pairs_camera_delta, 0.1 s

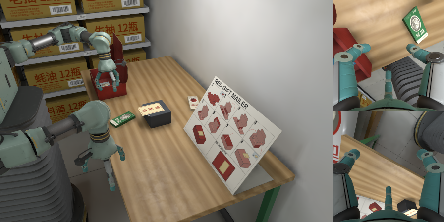R -203 203 905, 1 82 57, -40 -52 75, 136, tips 0 -76 147, 66 38 147, -65 38 147. L -294 -127 1400, 11 92 39, 53 27 -80, 91, tips 0 53 147, 46 -27 147, -46 -27 146. Base. Camera 828, 0 -82 -58

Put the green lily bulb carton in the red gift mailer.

R: position x=+0 y=+0 z=+0 grip=+1 thumb thumb_x=+0 thumb_y=+0 thumb_z=+0 index index_x=+0 index_y=+0 index_z=+0 middle middle_x=+0 middle_y=+0 middle_z=+0 | L: position x=+33 y=+42 z=-47 rotation rx=+5.3 ry=-6.3 rz=-0.1 grip=+5 thumb thumb_x=+0 thumb_y=+3 thumb_z=+0 index index_x=+2 index_y=-1 index_z=+0 middle middle_x=-2 middle_y=-1 middle_z=+0 | base forward=+0 left=+0 turn_left=+0.0
